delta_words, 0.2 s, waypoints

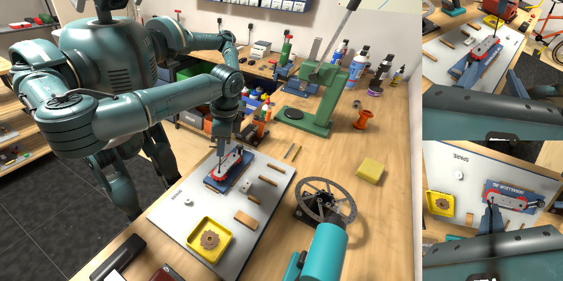R 40 406 447, 0 100 0, 12 0 99, 3. L 70 457 613, -18 47 -86, -98 0 20, 60. Base. Camera 557, 2 64 77, 100 -3 0

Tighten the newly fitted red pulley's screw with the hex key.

R down 2 ccw 17 close 3 L right 0 tipaway 0 B500500500
